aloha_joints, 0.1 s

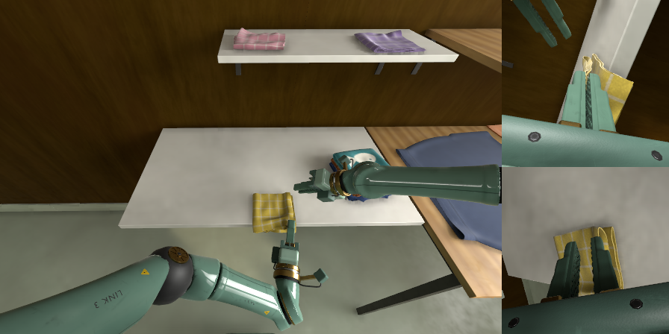R joints 87 49 -116 97 95 -14 -127, 530 -156 829, 37 61 -70, 0 -75 -66, 14. L joints 48 -12 -123 62 -7 -110 -105, 429 -122 779, 98 -21 0, -2 -11 -99, 3. Torso joints 313. Base. Head 0 48. Camera 155 0 1347, 67 0 -74, 0 -100 0
[0.841, -0.214, -2.151, 1.078, -0.115, -1.912, -1.838, 0.02, 1.518, 0.854, -2.025, 1.700, 1.652, -0.242, -2.219, 0.12, 0.313, 0.000, 0.000, 0.000, 0.002, 0.836]

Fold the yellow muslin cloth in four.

[0.838, -0.218, -2.152, 1.072, -0.115, -1.911, -1.838, 0.00, 1.556, 0.821, -2.058, 1.698, 1.581, -0.285, -2.100, 0.09, 0.313, 0.000, 0.000, 0.000, 0.001, 0.836]
